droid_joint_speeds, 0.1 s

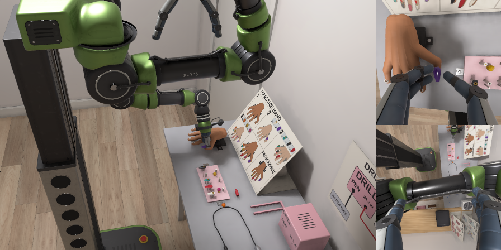R joints -5 81 125 -4 115 2, 277 -198 1628, 0 0 -100, 100 0 0, 126, tips 0 -75 146, 12 74 147, -12 74 147. L joints 3 -1 85 35 -81 74, 481 190 870, 18 10 -98, -8 -99 -12, 18, tips 0 18 145, 12 -17 147, -12 -18 146. Torso joints 808. Base. Camera 88 -982 2021, 19 74 -65, 98 -22 3

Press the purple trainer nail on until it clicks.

[0.00, 0.00, 0.00, 0.00, 0.00, 0.00, 0.00, 0.000, 0.000, 0.000, 0.000, 0.000, 0.000, 0.000, 0.000, 0.000, 0.09, 0.33, -0.38, 0.15, -0.32, 0.48, 0.86, 0.000, 0.000, 0.000, 0.000, 0.000, 0.000, 0.000, 0.000, 0.000, 0.000, 0.000, 0.000, 0.00]
